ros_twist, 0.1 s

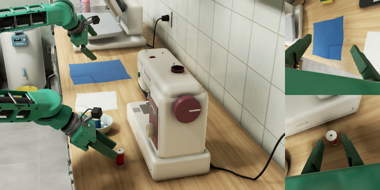R 297 -161 50, 75 -7 -66, -9 -100 0, 45. L 313 410 191, 49 51 -71, -15 -76 -64, 104. Camera 152 -1121 689, 21 88 -43, 97 -23 0

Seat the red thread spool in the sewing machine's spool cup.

right_twist: {linear: {x: 0.064, y: -0.005, z: -0.055}, angular: {x: 0.00, y: 0.00, z: 0.00}}
right_gripper: {position: 0.051}
left_twist: {linear: {x: 0.000, y: -0.001, z: 0.000}, angular: {x: 0.00, y: 0.00, z: 0.00}}
left_gripper: {position: 0.104}
